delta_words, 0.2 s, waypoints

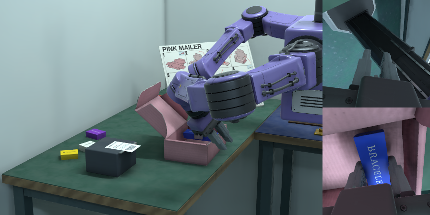R 128 583 1708, 0 100 0, 38 0 92, 39. L 172 510 1417, 55 80 24, 62 -58 53, 20. Base. Camera 632, 0 28 96, 100 1 0

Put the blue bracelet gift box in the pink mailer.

R right 1 down 26 tipaway 0 close 5 L right 0
